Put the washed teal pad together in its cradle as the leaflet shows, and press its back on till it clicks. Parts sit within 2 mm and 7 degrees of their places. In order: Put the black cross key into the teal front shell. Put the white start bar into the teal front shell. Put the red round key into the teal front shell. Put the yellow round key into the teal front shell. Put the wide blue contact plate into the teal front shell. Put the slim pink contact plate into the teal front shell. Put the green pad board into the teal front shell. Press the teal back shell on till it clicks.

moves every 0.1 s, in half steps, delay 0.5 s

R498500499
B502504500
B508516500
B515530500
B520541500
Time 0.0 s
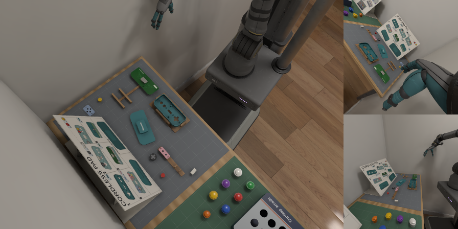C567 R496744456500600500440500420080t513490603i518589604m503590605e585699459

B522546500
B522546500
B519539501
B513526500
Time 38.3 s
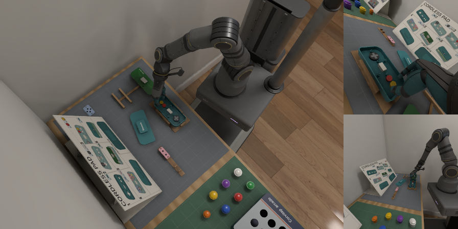C567 R494805396515599492453500412018t513518604i513561606m506536555e545702408

R349498500511516517500
R344500497511516517500
R344500492511518517500
R344502485512518518500
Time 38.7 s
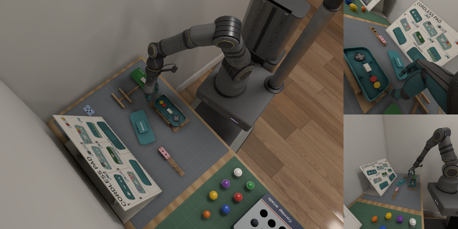C567 R483798397511599494449500414026t513512604i512566605m505536561e547701408

R345508476512518518500
R349516464512518518500
R360528455511516517500
R376540449511516517500
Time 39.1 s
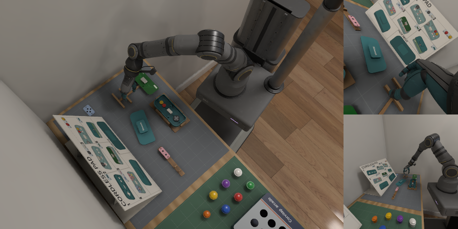C567 R454798397502600500440501420026t513512604i512566605m505536562e531712401

R407552452508512513500
R437558461505508511500
R466556475503504507500
R484548487
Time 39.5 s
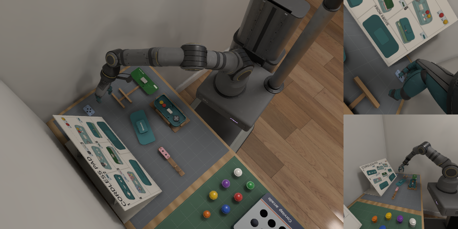C567 R431800394494600507433501426026t513512604i512566605m505536562e521722398

R496532495
R498520499
hold
hold
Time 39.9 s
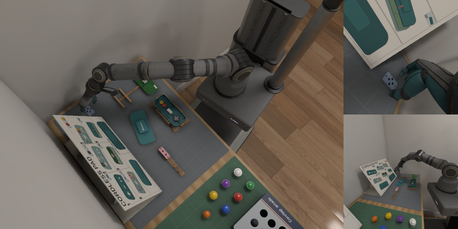C567 R415809386489599512428501430026t513512604i512566605m505536562e512740395

hold
Rt500503500i500497500
Rt500506500i500495500
R503502499
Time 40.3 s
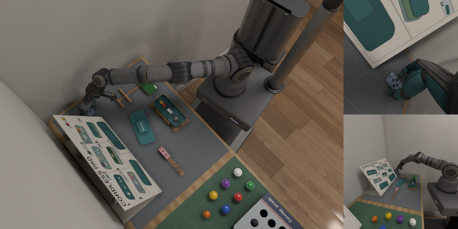C567 R414814385488598513428500430026t513512604i512566605m505536562e511743395

Rt500505500i501494500
Rt500504500i501494500
Rt500504500i500494500
R500502500t500504500i500494500
Rt500504500i500493500
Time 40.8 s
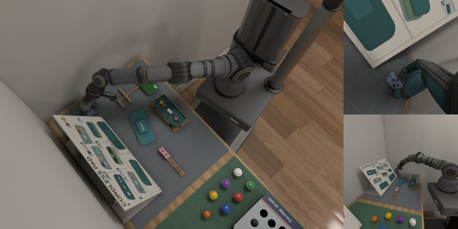C567 R414814385488598513428500430021t513516604i512564606m505536562e511743395

Rt500504500i501492499
Rt500504500i501492499
Rt500502500i501494499
Rt500506498i501490497m500501499
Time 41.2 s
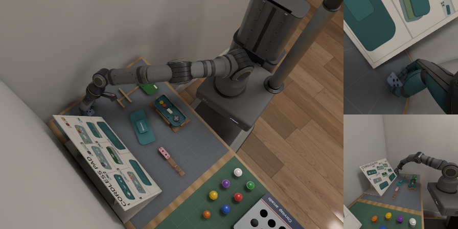C567 R414814385488598512428500430015t513520604i512560606m505536562e511743395

Rt500508498i501489497m501500498
R500498500t500509498i501489497m501500497
R502490501t500506499
R502470504t501504499i501493499m500500497
R505450511e511476495
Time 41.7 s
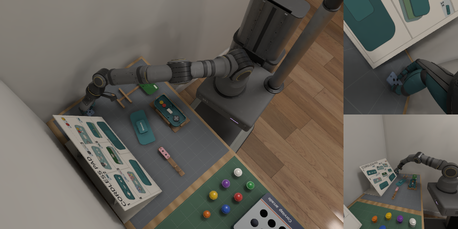C567 R414813385488598512428500430011t513523605i513557606m505536562e511743395

R515434532t500503499i500497499
R531430552t500504499i500496499m500501498
R542446549t500500502i500500502m500500505
R533468529t500499502
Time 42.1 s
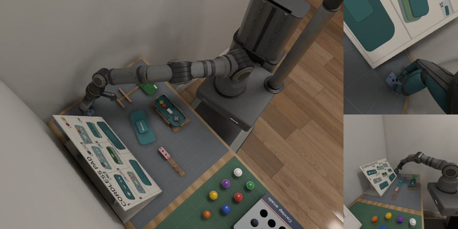C567 R414812385488598513428500430001t513529603i514548604m506536559e511742395

Rt500500502i500500502
Rt500504501i501495500
R502500501t500505500
Rt500505499i500497499
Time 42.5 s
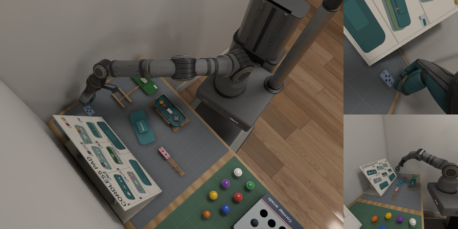C567 R418801392487598513428500430000t513532603i514545604m506537557e515732396

Rt500507498i501494498
Rt500510496i501490496m500500498
R500498500t501505498i501495498
R498496499t500492500i499509501m500500499
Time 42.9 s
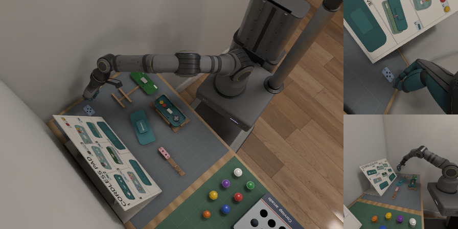C567 R420800393488598513428500430000t513532605i514544606m506536562e517730396

R498492496498500499500t501480500i499521500m500500501
R494492494497500498500t500479500i499523500m500500502
R493492493496500495500t500484500
R491496489496500495500
R489498488494500494500
R489498488493502496500
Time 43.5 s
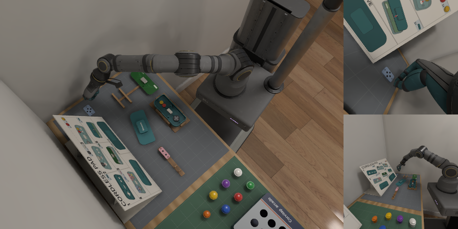C567 R420799393488598513428500430000t513532604i514546606m506536561e517730396

R489500488493502496500
R489498488493502496500
R487500487494500494500
R487500487493500493500
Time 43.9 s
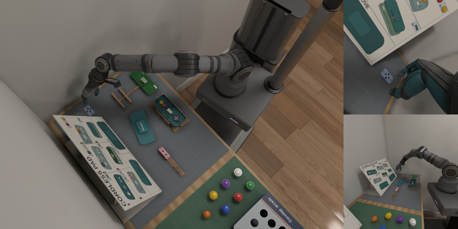C567 R419798392490599510428500430025t513513605i513566605m506536562e515732397

R487504487494500494500
R490508486493500496500
R491522489493500496500
R491534489493502496500
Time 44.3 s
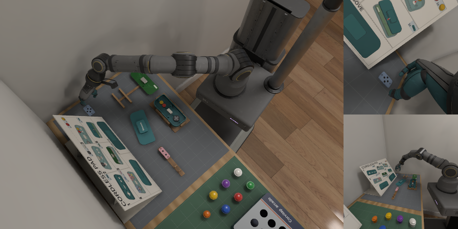C567 R417798390494600507428500431026t513512605i513567605m506536562e513735398

R491548492496502495500
R493556493
R496556495497500498500
R498550496
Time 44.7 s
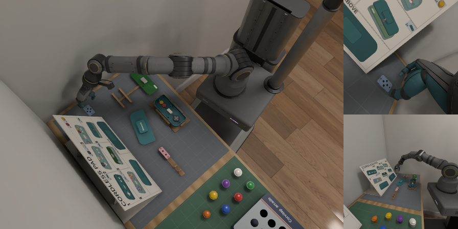C567 R416799388497600504428500431026t513512605i513567605m506536562e511739399

R500536500
R500524500
hold
hold
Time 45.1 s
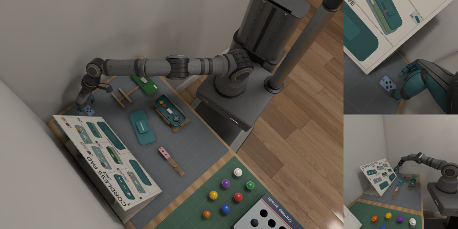C567 R414807386500600501427501432026t513512605i513567605m506536562e508747401

hold
Rt500502500i500499500
Rt500506500i500495500
R499502497
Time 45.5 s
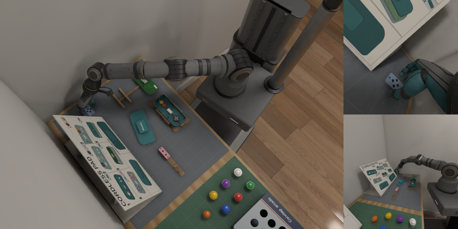C567 R414813386500600500427500431026t513512605i513567605m506536562e507749402

Rt500505500i500495500
Rt500505500i500495500
R500502500i500495500
Rt500505500i500495500
Rt500505500i500495500
Rt500506500i500495500
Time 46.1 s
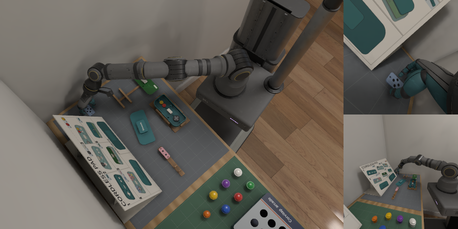C567 R414814386500600500427500431021t513516605i513563605m506536562e507750402

Rt500502500i500499500
Rt500506498i500495498m500500499
Rt501508498i501493498m500500498
Rt501509498i501492498m500500497
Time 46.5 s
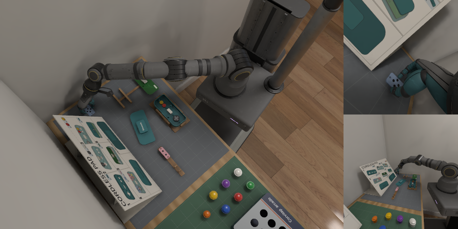C567 R414814386500600500427500431016t513519605i513558605m506536562e507750402

hold
Rt501506499i501494499m500500497
Rt501507498i501493498
Rt500508498i501492498m500500497
Rt500510497i501491497
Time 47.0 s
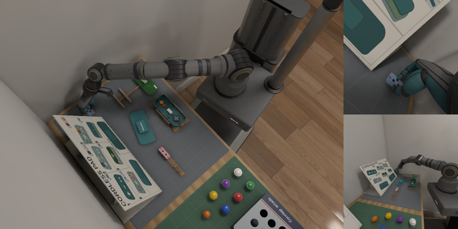C567 R414813386500600500427500431007t513524604i513553605m506536561e507750402

hold
R500502500i501490497m500500497
R500498500
R500494500
R500488500
R502478501t501510497m500501499
R505460503
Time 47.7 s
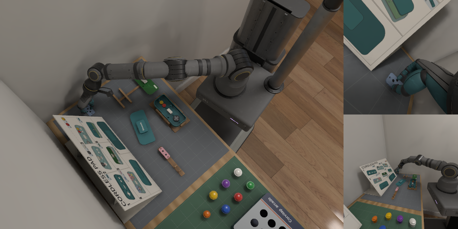C567 R414813386500600500427500431007t513525604i513553605m506536556e507750402

R513444509
R538434518
R563436520e549398470
R584450503
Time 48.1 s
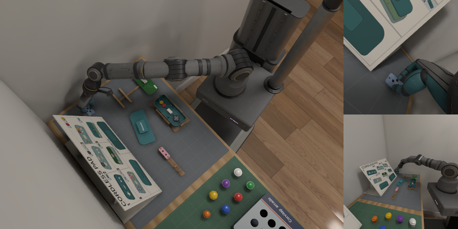C567 R414812386500600500427500431007t513525604i513553605m506537554e507749402

R585470484
R566486477
R540496479
R519500486
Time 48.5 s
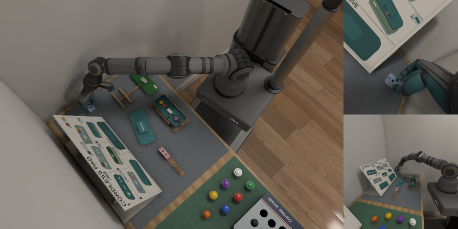C567 R419802388500600500427500432008t513525604i513553605m506537553e512737400

hold
hold
hold
hold
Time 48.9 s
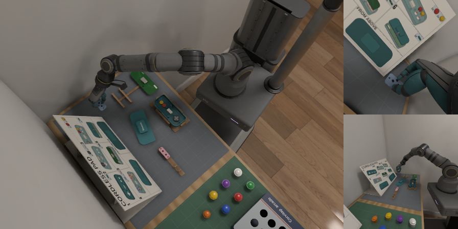C567 R430798386499600499427499432008t513525604i513553605m506537553e519726395

B495502500
B482508500
B468514500
B457518500
B453520500
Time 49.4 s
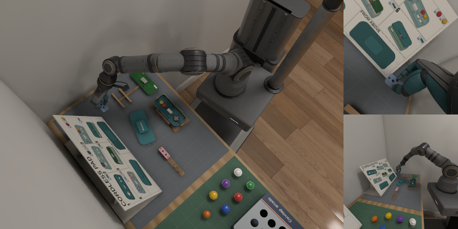C567 R432798385500600500427500431008t513525604i513553605m506537553e521724394

B455520500
B463516500
B476510500
hold
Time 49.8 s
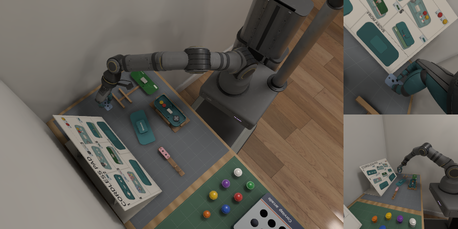C567 R438799388500600500427500431008t513525604i513553605m506537553e528724398

hold
hold
hold
hold
